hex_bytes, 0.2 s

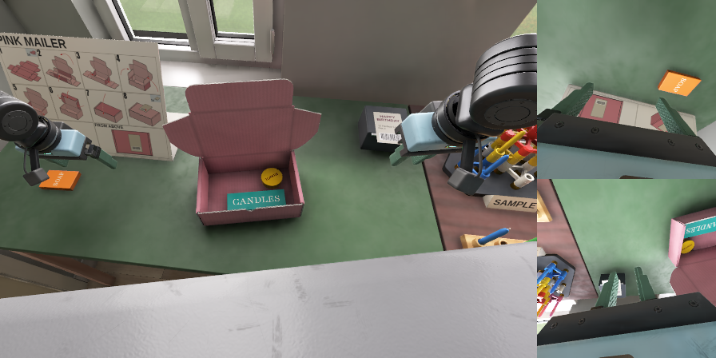R 249 375 282, -2 96 27, -100 0 -9, 30. L -433 504 365, 1 97 24, -100 0 5, 110. Base. Head -6 58. Camera 606, 0 85 53, 100 0 0

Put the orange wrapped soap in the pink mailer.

800800800800800800BA981CABC84680F7FF81D000800800800800800
